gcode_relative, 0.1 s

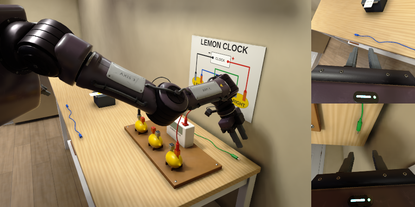R 479 -698 98, -3 -52 -85, 92 -34 18, 45. L 496 235 192, 77 9 -63, -33 -79 -52, 25. Base. Camera -328 -600 574, 88 28 -40, 30 -95 0

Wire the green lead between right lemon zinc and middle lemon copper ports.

T1 G91 G1 X5.0 Y3.0 Z-10.5 A-0.5 B2.8 C2.3 S45.5
